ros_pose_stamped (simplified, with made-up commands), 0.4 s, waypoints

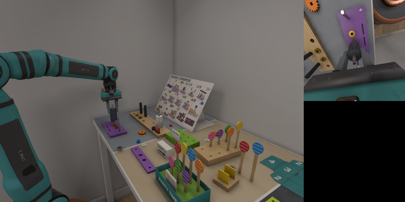R 523 110 912, 0 0 -100, -94 34 0, 37. Base. Camera -48 -721 1281, 71 63 -31, 66 -75 -4
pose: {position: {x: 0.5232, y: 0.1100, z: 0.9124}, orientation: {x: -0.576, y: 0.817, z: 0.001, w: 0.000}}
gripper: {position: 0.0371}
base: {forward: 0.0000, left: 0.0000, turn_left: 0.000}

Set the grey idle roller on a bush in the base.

pose: {position: {x: 0.5222, y: 0.1092, z: 0.9091}, orientation: {x: -0.576, y: 0.817, z: 0.001, w: 0.000}}
gripper: {position: 0.0291}
